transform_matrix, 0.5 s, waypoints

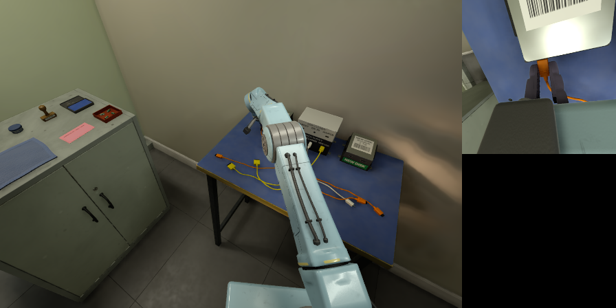R 832 114 58, 40 -22 -89, -48 -88 0, 14. Base. Camera 20 192 679, 70 6 -71, 9 -100 0
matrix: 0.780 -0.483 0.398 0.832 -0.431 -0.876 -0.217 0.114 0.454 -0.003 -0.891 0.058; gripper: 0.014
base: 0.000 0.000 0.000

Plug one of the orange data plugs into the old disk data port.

matrix: 0.768 -0.480 0.424 0.841 -0.420 -0.877 -0.232 0.107 0.483 0.000 -0.876 0.058; gripper: 0.000
base: 0.000 0.000 0.001
